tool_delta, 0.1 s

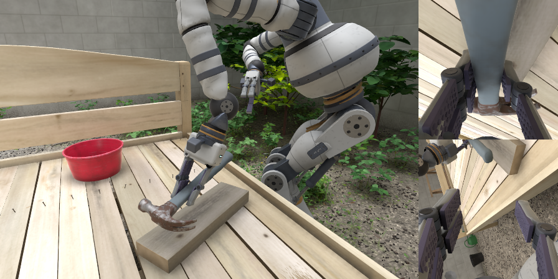R 140 207 995, -24 44 -87, 17 90 41, 60. L -62 346 587, -41 88 -24, 84 26 -48, 26. Camera 470, 0 33 94, 100 1 0

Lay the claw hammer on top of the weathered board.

R500500500 L498506510488498514474
